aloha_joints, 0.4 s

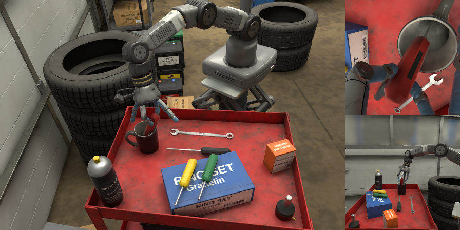R joints 97 55 48 21 71 148, 29 -547 928, 32 -15 -94, -29 93 -25, 20, tips 0 -16 122, 84 0 118, 0 17 122, -84 0 118. Torso joints 172. Camera 566 -969 1545, -54 52 -66, 74 67 -8
[1.694, 0.960, 0.845, 0.359, 1.240, 2.582, 0.16, 0.000, -0.016, 0.122, 0.084, 0.000, 0.118, 0.000, 0.017, 0.122, -0.084, 0.000, 0.118, 0.172]

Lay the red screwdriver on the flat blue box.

[1.667, 0.827, 0.932, 0.354, 1.275, 2.630, 0.04, 0.000, 0.005, 0.108, 0.081, 0.000, 0.120, 0.000, -0.014, 0.100, -0.085, 0.000, 0.118, 0.172]
